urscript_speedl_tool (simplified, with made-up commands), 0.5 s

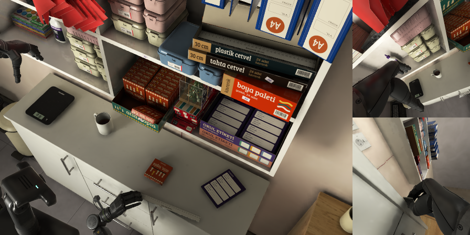R -167 1464 628, 91 17 38, 15 -99 7, 0, tips 15 43 121, 20 56 124, 4 58 124, -12 56 122, -27 58 109. L -505 863 835, 0 100 0, -42 0 -91, 96, tips 15 12 123, 21 -106 124, 4 -106 125, -13 -107 122, -28 -104 102. Camera 1470, 0 81 59, 100 0 0

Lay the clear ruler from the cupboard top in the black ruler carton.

right: speedl(in_tool([-0.014, 0.085, -0.022, -0.21, -0.05, -0.28]), a=5)
right: rq_move(255)
right: set_thumb([0.001, 0.003, -0.001])
right: set_index([0.001, -0.003, -0.001])
right: set_middle([0.000, 0.000, 0.000])
right: set_ring([0.000, -0.003, 0.000])
right: set_little([-0.001, -0.003, 0.000])
left: speedl(in_tool([0.000, 0.000, 0.000, 0.00, 0.00, 0.00]), a=5)
left: rq_move(0)
left: set_thumb([0.000, 0.000, 0.000])
left: set_index([0.000, 0.000, 0.000])
left: set_middle([0.000, 0.000, 0.000])
left: set_ring([0.000, 0.000, 0.000])
left: set_little([0.000, 0.000, 0.000])
